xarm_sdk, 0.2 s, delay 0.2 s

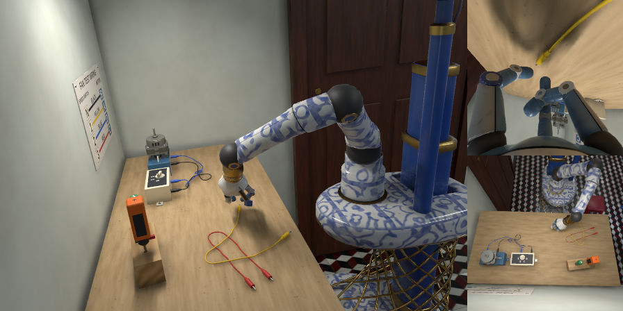R 500 -32 44, -1 -53 -85, 99 -15 8, 18, tips 0 -30 141, -18 -10 95, 1 0 140. Base. Camera 613 1056 664, -11 -91 -39, -98 16 -10
arm.set_servo_cartesian([500.0, -32.5, 43.6, 174.7, 31.5, 78.7])
arm.set_gripper_position(108)
arm.move_thumb(0.0, -29.9, 141.3)
arm.move_index(-17.8, -10.0, 95.0)
arm.move_middle(0.7, -0.2, 139.6)
base.move(0.0, 0.0, 0.0)

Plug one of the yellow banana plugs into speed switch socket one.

arm.set_servo_cartesian([500.4, -31.1, 39.5, 174.7, 31.5, 77.7])
arm.set_gripper_position(118)
arm.move_thumb(0.0, -33.2, 141.4)
arm.move_index(-17.8, -9.9, 95.6)
arm.move_middle(0.6, -0.1, 139.6)
